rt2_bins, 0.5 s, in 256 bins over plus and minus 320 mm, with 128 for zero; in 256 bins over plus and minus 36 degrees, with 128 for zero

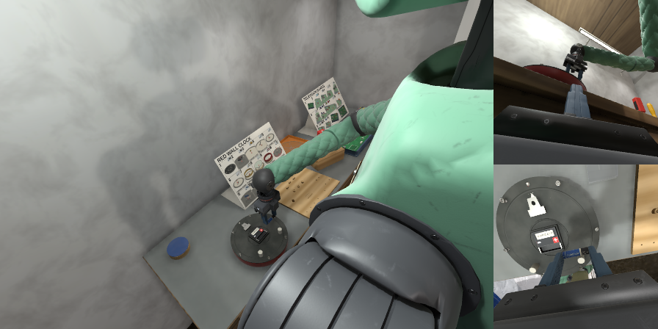R 520 -135 114, 0 0 -100, 1 -100 0, 48. L 378 -93 -36, 46 -13 88, -27 -96 0, 0. Base. Camera 68 314 888, 61 -52 -60, -72 -67 -16

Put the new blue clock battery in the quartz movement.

0 129 151 119 127 127 130 167 128 128 128 128 128 128 255 128 128 128
